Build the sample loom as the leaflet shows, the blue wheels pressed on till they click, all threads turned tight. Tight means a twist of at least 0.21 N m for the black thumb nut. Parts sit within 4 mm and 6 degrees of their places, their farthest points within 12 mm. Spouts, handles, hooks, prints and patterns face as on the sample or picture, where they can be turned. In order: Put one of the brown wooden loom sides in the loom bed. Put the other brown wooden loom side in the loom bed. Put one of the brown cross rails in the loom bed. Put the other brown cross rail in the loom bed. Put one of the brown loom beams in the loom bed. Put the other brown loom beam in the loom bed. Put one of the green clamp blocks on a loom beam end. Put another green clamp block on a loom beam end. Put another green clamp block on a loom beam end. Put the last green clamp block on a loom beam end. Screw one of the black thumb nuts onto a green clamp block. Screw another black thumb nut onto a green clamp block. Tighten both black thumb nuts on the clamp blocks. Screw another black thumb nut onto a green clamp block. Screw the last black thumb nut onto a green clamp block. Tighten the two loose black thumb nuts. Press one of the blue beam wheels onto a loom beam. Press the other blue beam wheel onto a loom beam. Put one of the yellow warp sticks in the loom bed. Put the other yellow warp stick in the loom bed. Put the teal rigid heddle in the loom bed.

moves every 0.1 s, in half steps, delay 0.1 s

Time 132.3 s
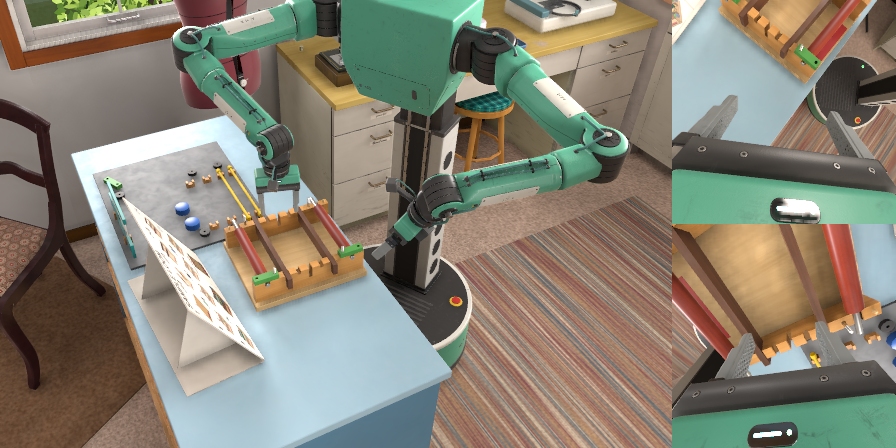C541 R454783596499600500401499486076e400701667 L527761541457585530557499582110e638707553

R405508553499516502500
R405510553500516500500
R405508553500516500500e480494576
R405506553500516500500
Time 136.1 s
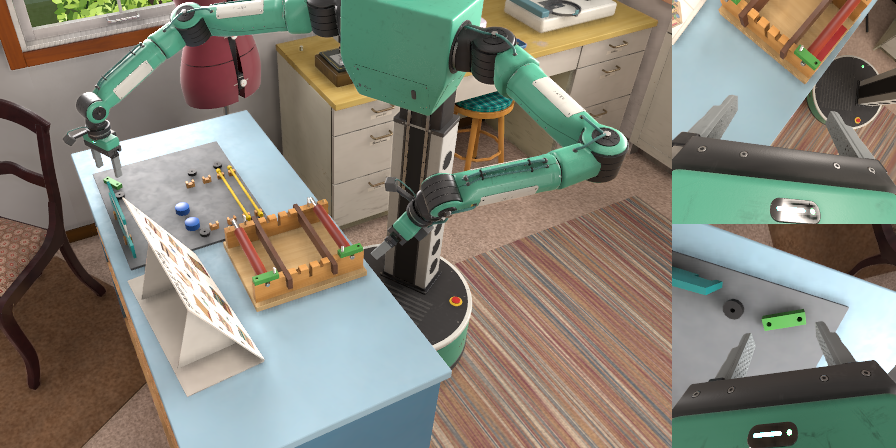C541 R323801668500600501419499559076e391708719 L527761541457585530557499582110e638707553

R504542502
R504548500
R502538501e503522468
R502524501
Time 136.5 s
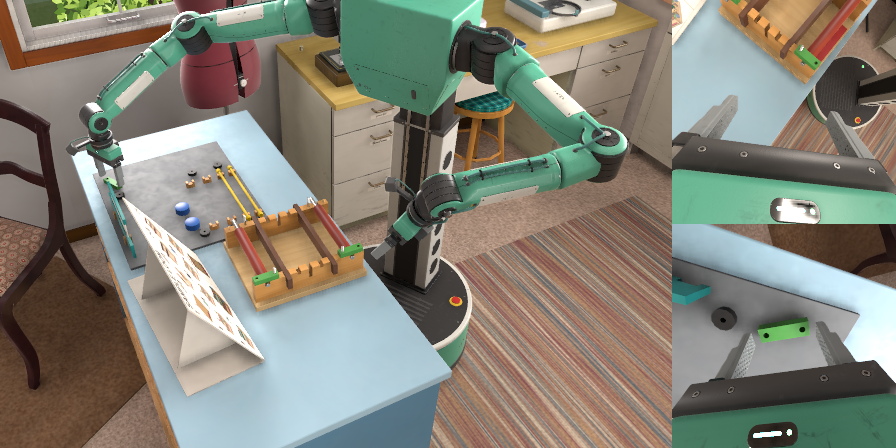C541 R323811668500600501419499559076e392712715 L526761541457585530557499582110e638707553

R502512501
hold
hold
R502496501500500500460
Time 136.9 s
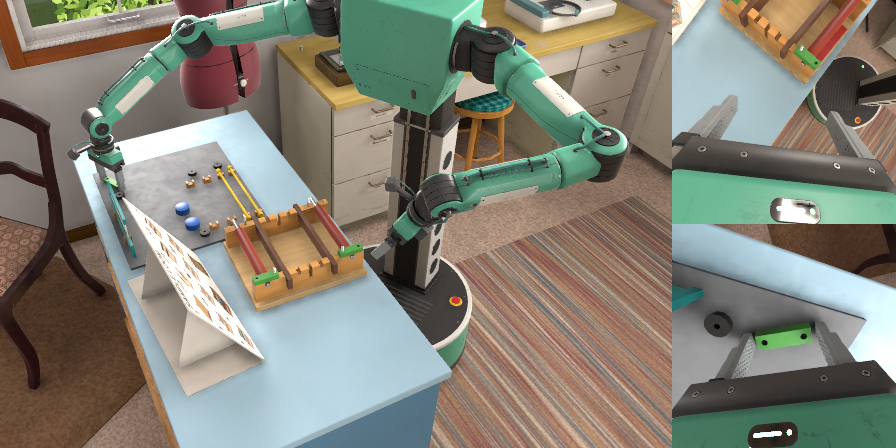C541 R323814668500600501419499559076e392714713 L527761541457585530557499582110e638707553

R502498501500500500460
R504498502500500500460
R504498502500500500490
R504494502500500500490
R504480500500498500490
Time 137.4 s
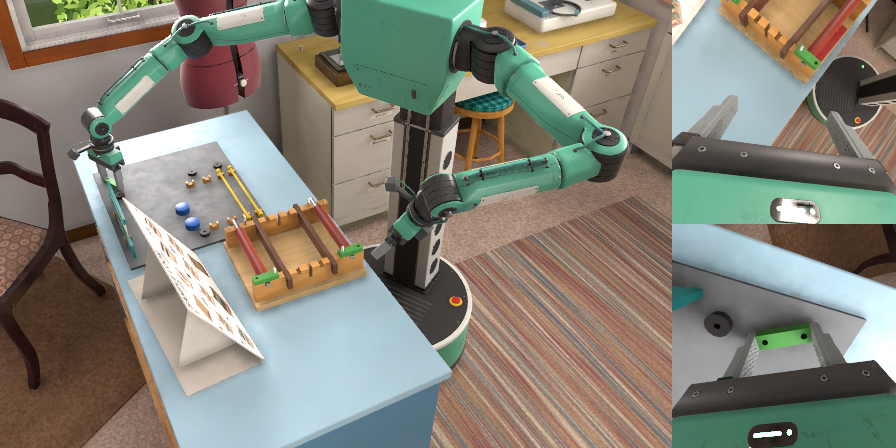C541 R323814668500600501419499559063e392714713 L527761541457585530557499582110e638707553

R509462495
R529442484500492500500
R550428469500486500500
R571432456500480500500
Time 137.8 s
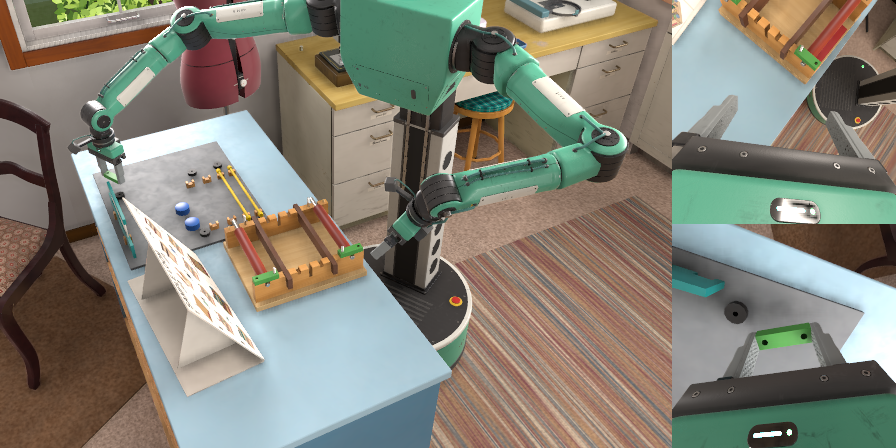C541 R327805665500600501417499556063e391709717 L526761541457585530557499582110e638707553

R584446447500478500500e497466518
R590460443500476500500
R591468441501474498500
R591476439501472498500
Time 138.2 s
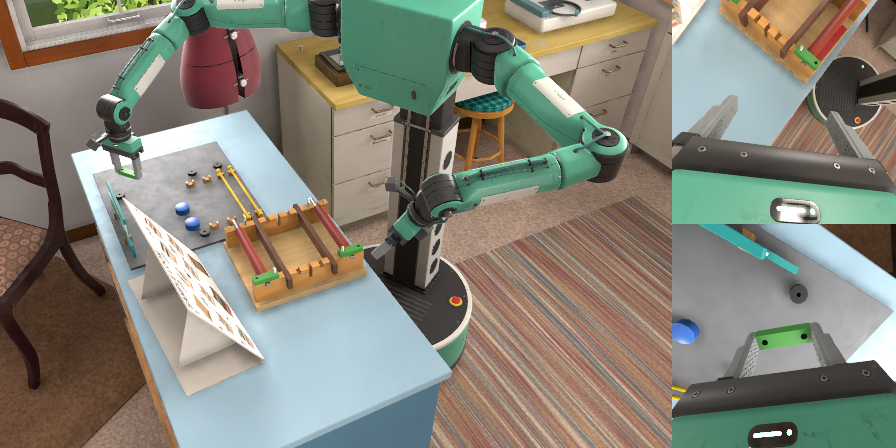C541 R344795653499600501409498541063e391701724 L527761541457585530557499582110e638707553

R593480440499474497500
R593482440498474499500e497492477
R593484440500474500500e496490468
R594486438500472500500e496492459
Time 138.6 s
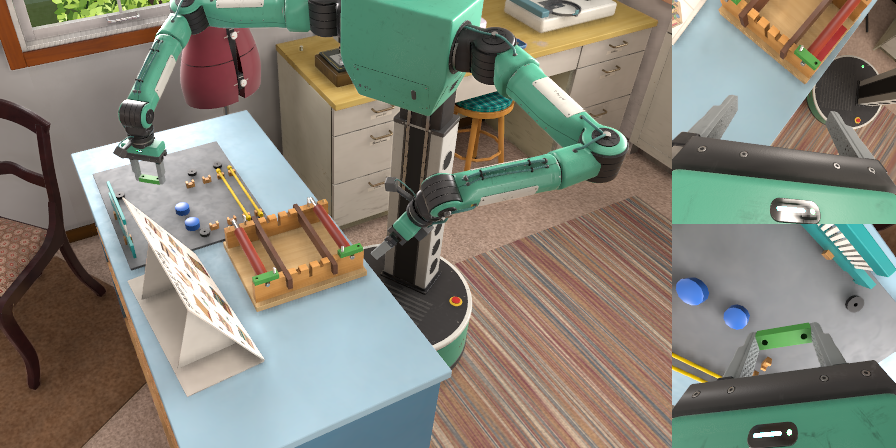C541 R364791640499600500402499522063e391700722 L527761541457585530557499582110e638707553

R594486438500472500500
R593486440500474500500
R593486440501474498500
R593488440499474497500
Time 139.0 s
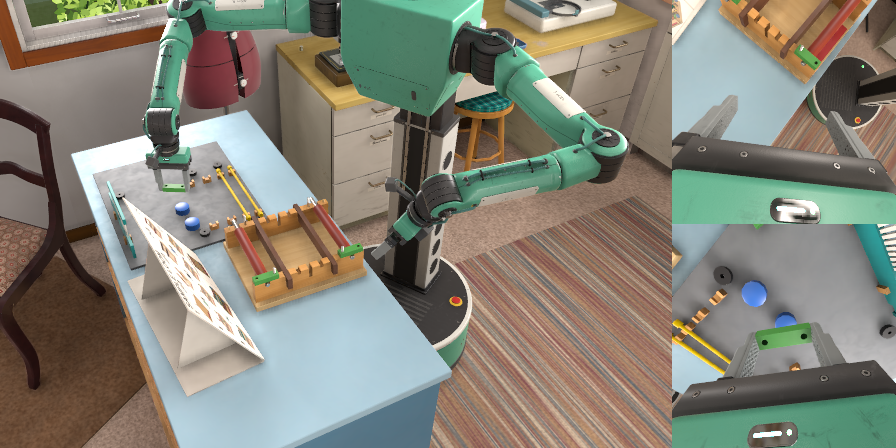C541 R384788626499600501400499502063e390699714 L527761541457585530557499582110e638707553

R593488440498472499500e502496434
R592488442500472500500
R593488440500474500500
R593490440500474500500
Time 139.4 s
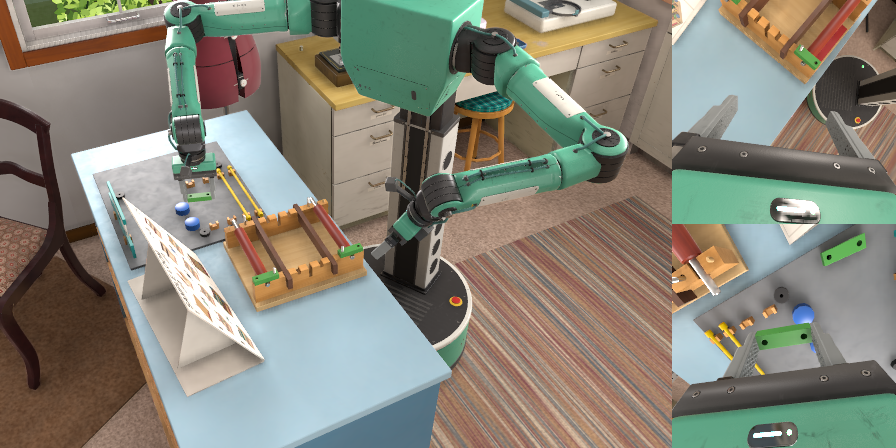C541 R403786612499600501402499481063e390698701 L527761541457585530557499582110e638707553

R591492441500474500500e516502418
R584494447498476499500e519498421
R572496455498480499500
R550502469500486500500
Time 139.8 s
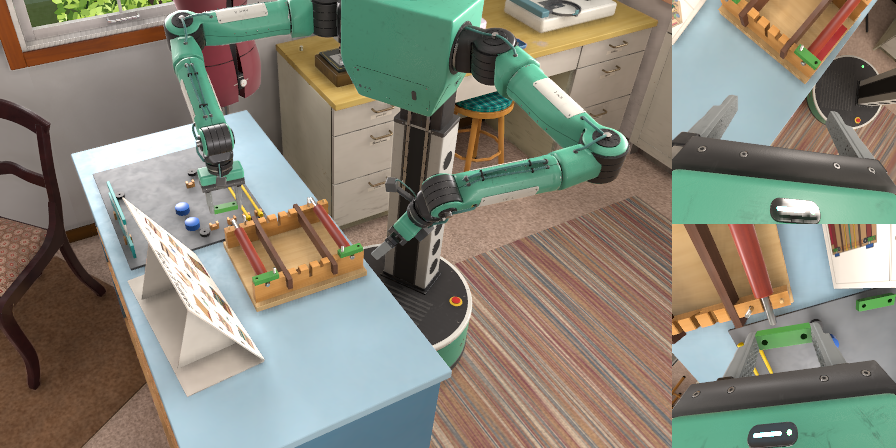C541 R422785600499600500407499463063e393699684 L527761541457585530557499582110e638707553

R529506484500492500500
R511504494498496499500
hold
hold
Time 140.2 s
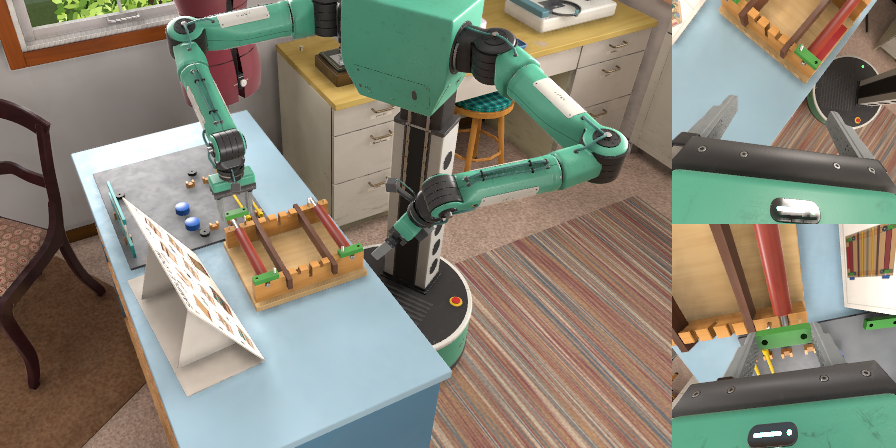C541 R428786596499600500409499458063e396700677 L527761541457585530557499582110e638707553

hold
R501498503
hold
R498498504
hold
R498500504
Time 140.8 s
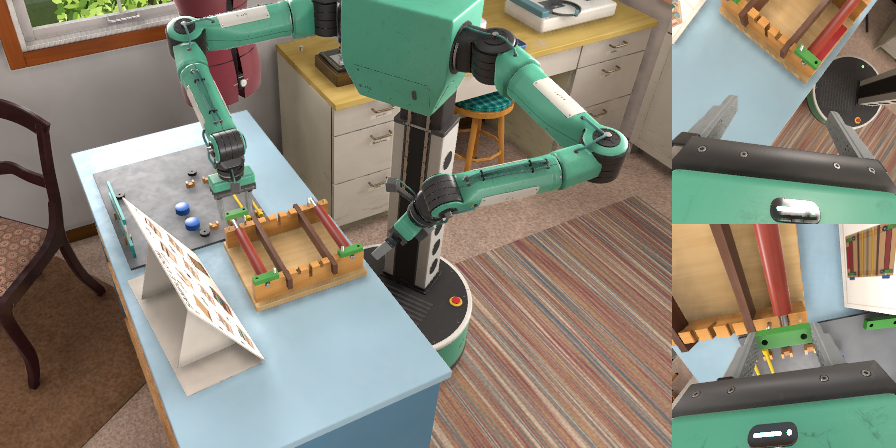C541 R428786596499600500409499458063e396700678 L527761541457585530557499582110e638707553

hold
hold
R501498503
R501500503
R501506503502500501500
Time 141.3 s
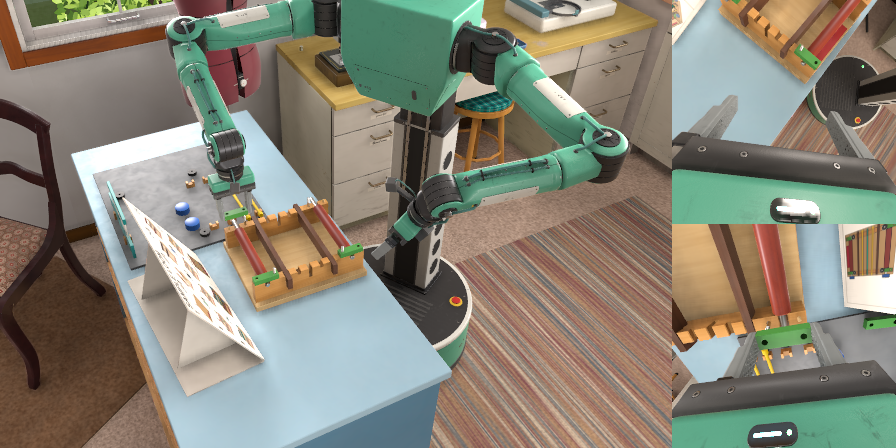C541 R427786596499600500409499458063e396700678 L527761541457585530557499582110e638707553

R501510503
R501510503
R501510503
R501508503
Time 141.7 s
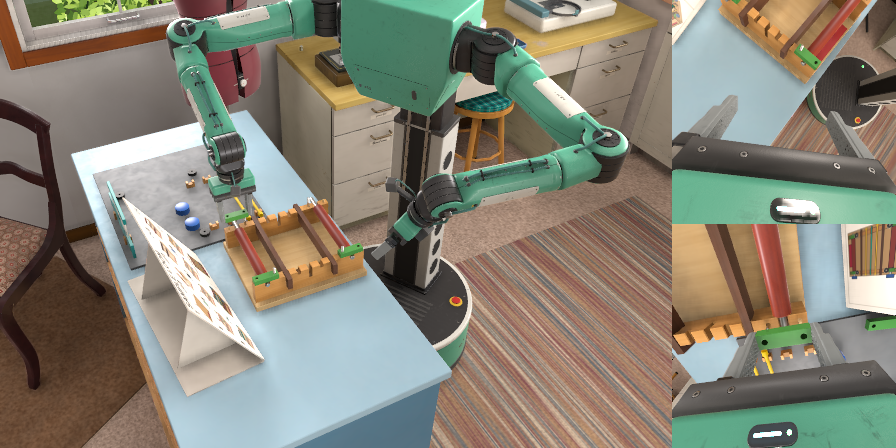C541 R427788596499600501409499458063e396701677 L527761541457585530557499582110e638707553

R501504503
hold
hold
R499508502
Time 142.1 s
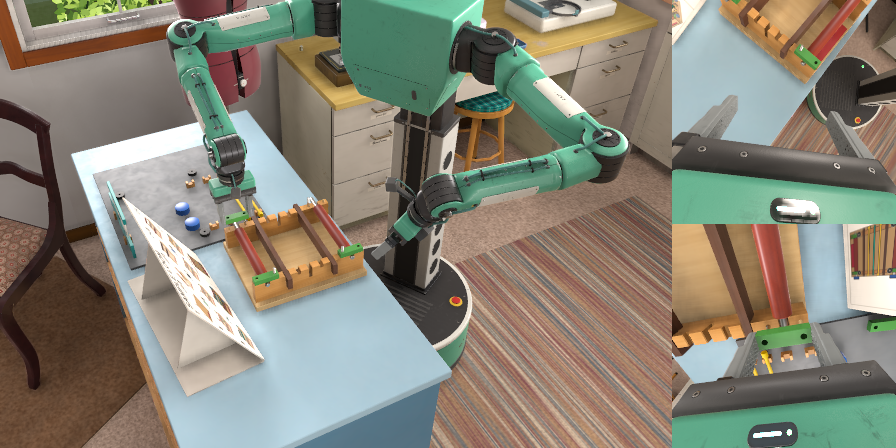C541 R428790596499600501409499458063e396702677 L527761541457585530557499582110e638707553

R499516502498500499500
R499520502
R499516502
R501514503
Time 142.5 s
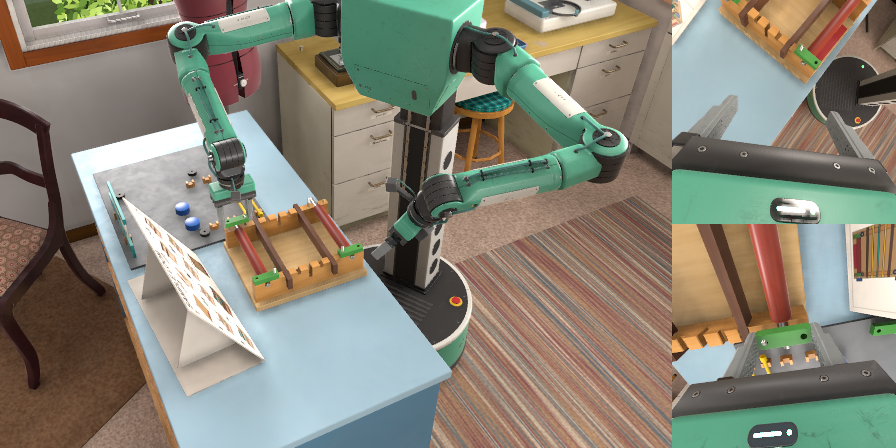C541 R427793596499600500409499458063e396703677 L527761541457585530557499582110e638707553

R501514503
R501514503
R501512503
R501504503
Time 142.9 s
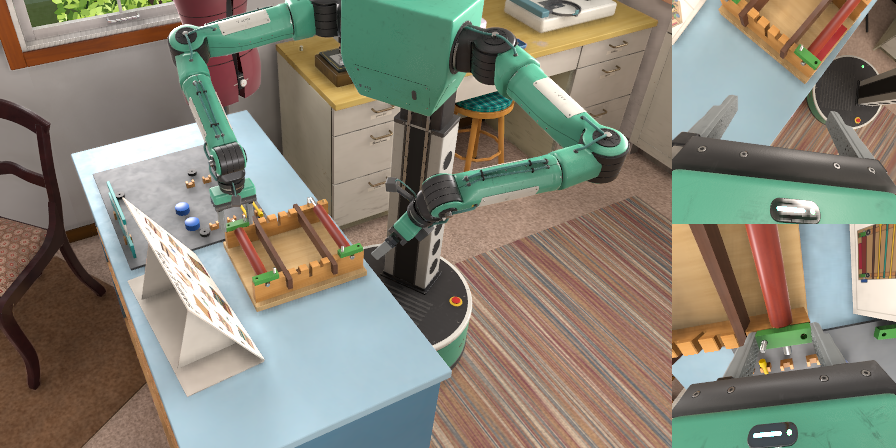C541 R427796596499600500409499458063e397705676 L527761541457585530557499582110e638707553

R501502503
hold
hold
hold
R500500504498500499510
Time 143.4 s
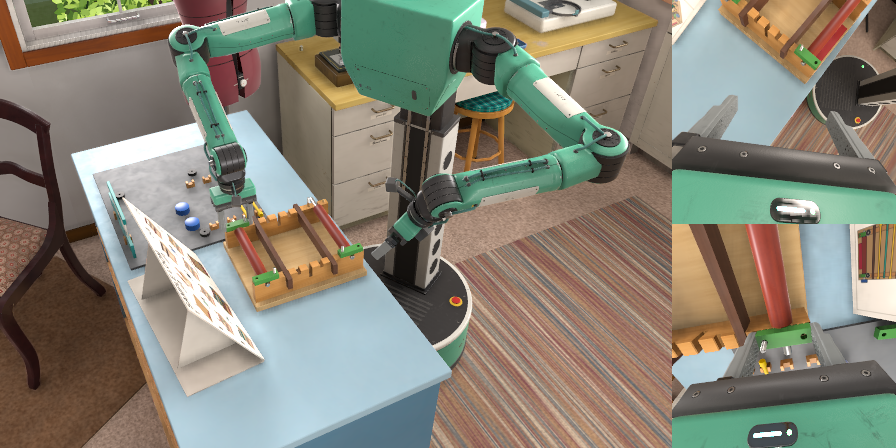C541 R427796596499600500409499458063e397705676 L527761541457585530557499582110e638707553

hold
hold
hold
R499492502
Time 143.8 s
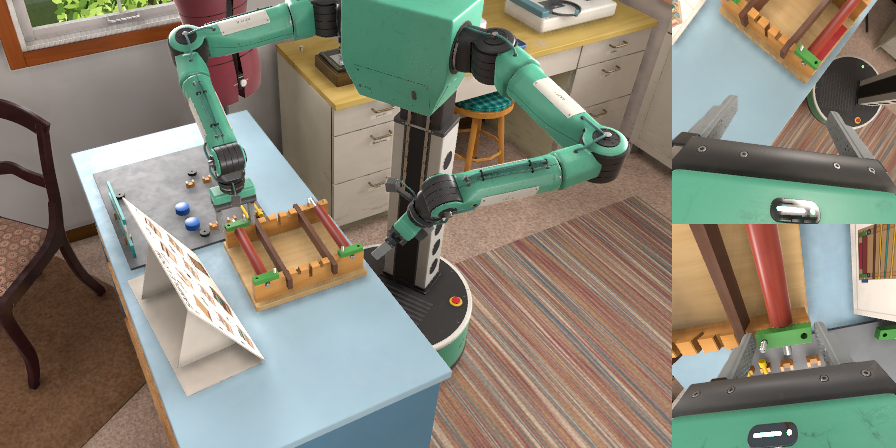C541 R427796596500600500409499458073e396706677 L527761541457585530557499582110e638707553

R499478502
R491456501e497476501
R476434501e494466508
R454426500e491466520
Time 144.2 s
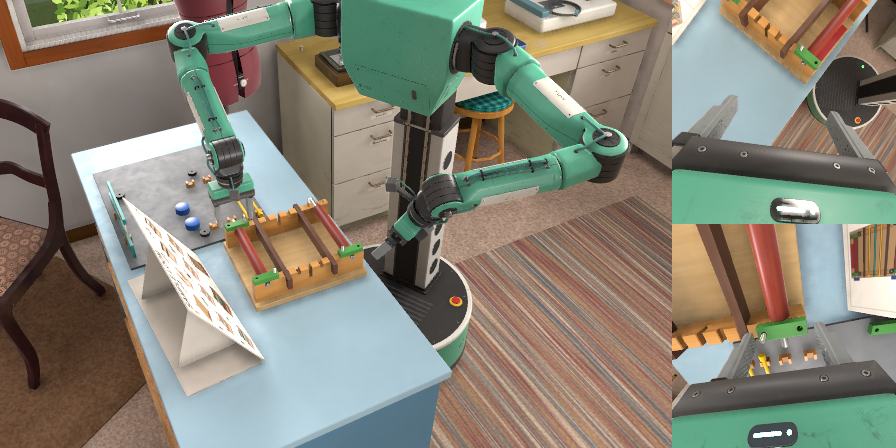C541 R426790596500600499409499458073e396703678 L527761541457585530557499582110e638707553

R432436501500502500500e492470518
R414452498
R405468498502502501500
R401480497502502501503
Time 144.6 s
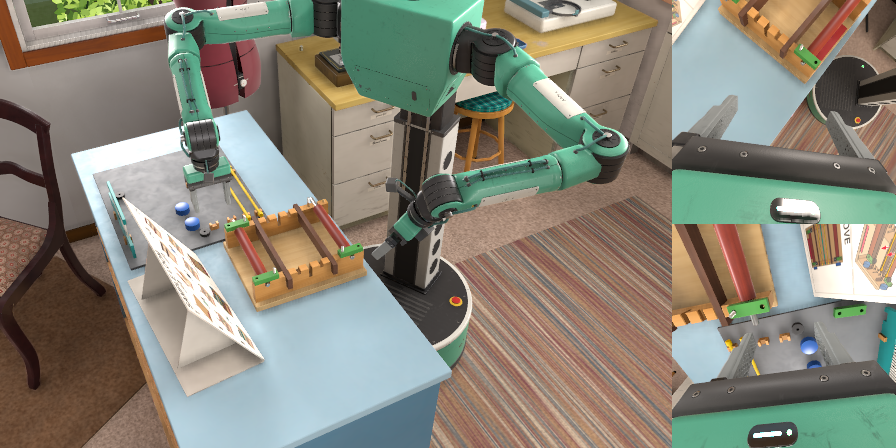C541 R410777595500600500409500459073e394696683 L527761541457585530557499582110e638708553

R400494499500504500500
R403510498
R409528498499502502500e505514483
R423550497501502503500
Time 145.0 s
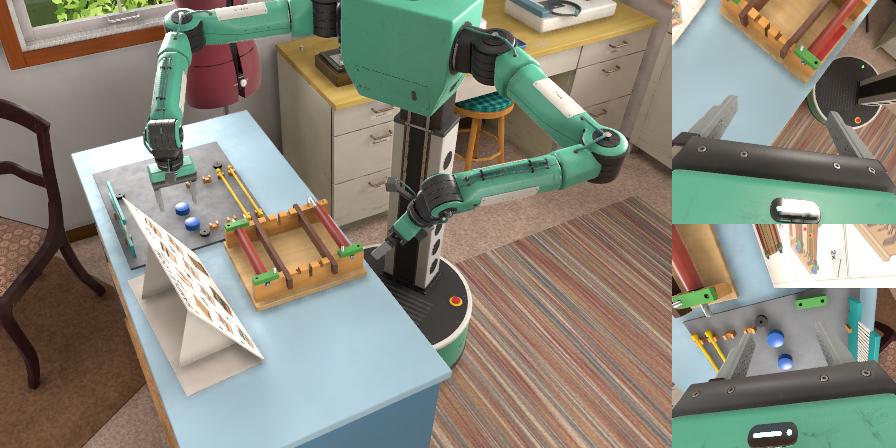C541 R389778595500600500408500461076e393697685 L527761541457585530557499582110e638707553

R440570498
R461582501
R480576500
R493560501
